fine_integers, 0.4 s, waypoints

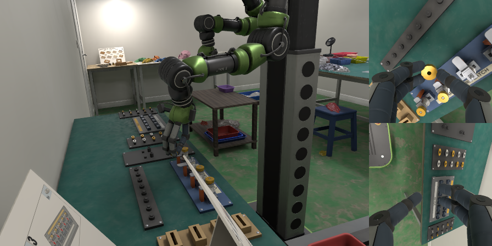R 224 -198 248, 47 7 -88, 87 12 48, 26, tips 0 -22 145, 12 21 147, -12 21 147. L 498 274 113, 28 6 -96, -76 -60 -26, 16, tips 0 17 145, 12 -17 147, -12 -15 147. Base. Camera 706 1006 450, -30 -90 -31, -94 33 -6
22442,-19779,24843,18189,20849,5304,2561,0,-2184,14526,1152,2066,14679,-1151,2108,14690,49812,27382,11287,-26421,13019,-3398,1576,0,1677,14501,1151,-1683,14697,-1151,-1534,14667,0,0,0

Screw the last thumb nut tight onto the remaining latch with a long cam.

22420,-19786,24850,18186,20846,5305,2552,0,-2189,14522,1151,2045,14671,-1151,2076,14686,47301,25995,11248,-31021,597,-1506,112,0,894,14214,1152,-904,14371,-1151,-855,14432,-1,1,-1
